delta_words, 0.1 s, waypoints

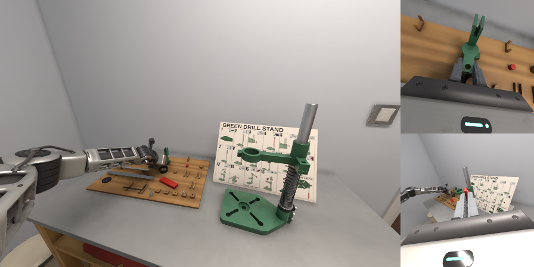R 397 78 144, -51 3 86, 86 0 51, 5. L -209 406 643, 14 65 75, 98 0 -19, 22. Base. Head 22 20. Camera 447, 0 34 94, 100 0 0

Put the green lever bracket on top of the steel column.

R right 0 tipnear 1 close 4 L right 10 up 30 tipaway 0 close 22 B500500500 E499500
